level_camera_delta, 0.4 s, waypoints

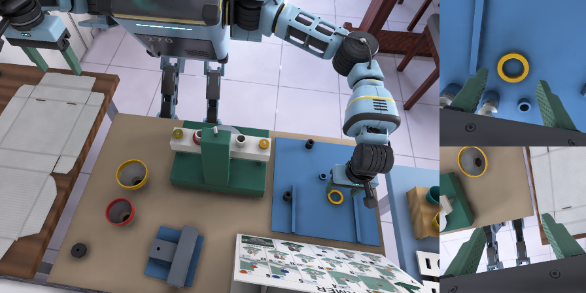R -373 466 488, 1 100 -1, -99 1 15, 73. L 360 810 319, 0 100 0, -99 0 14, 63. Base. Camera 871, -1 86 51, 100 1 0

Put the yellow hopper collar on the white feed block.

R500500500 L500542498499500500500
